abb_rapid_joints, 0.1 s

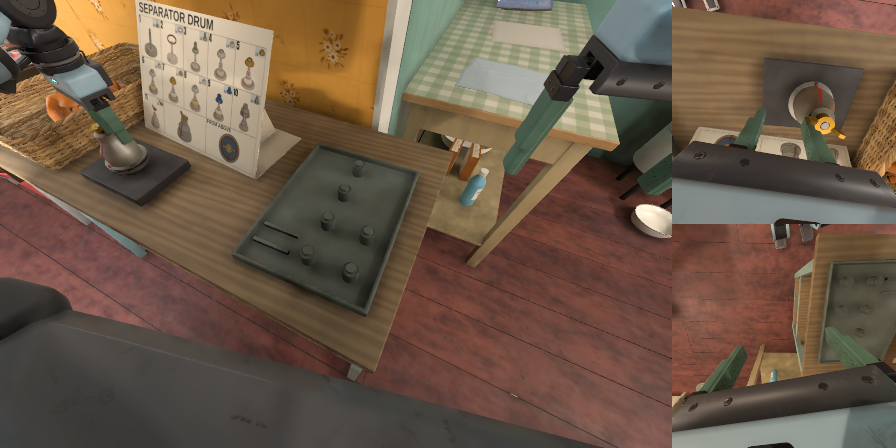R joints 152 40 -90 109 -61 100 -109, 431 -170 280, 0 0 -100, 0 100 0, 110. L joints 128 66 -88 72 89 -98 -15, 544 541 138, 0 1 -100, 36 93 1, 50. Torso joints 349. Base. Camera 205 16 440, 57 13 -81, 22 -98 0
T_ROB_R: MoveAbsJ [151.6,40.4,-90.4,109.1,-61.4,100.3,-108.8], vmax, fine, tool0;
T_ROB_R: g_MoveTo 110.0;
T_ROB_L: MoveAbsJ [127.7,65.7,-87.9,72.1,89.3,-98.4,-15.1], vmax, fine, tool0;
T_ROB_L: g_MoveTo 50.2;
Set_torso [349.3];
Set_base [0.0,0.0,0.0];

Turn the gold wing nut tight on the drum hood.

T_ROB_L: MoveAbsJ [127.4,69.0,-87.2,73.5,89.4,-99.0,-11.4], vmax, fine, tool0;
T_ROB_L: g_MoveTo 49.9;
Set_base [-0.1,0.1,0.0];
